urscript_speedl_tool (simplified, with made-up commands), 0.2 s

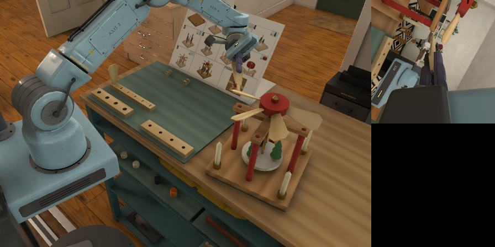R 159 488 813, -4 32 -95, 53 -80 -30, 2. Base. Camera 710, 1 65 76, 100 -1 0

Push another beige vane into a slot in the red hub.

speedl(in_tool([0.140, 0.164, 0.071, -0.50, -0.42, 0.14]), a=5)
rq_move(253)
set_base([0.000, 0.000, 0.00])
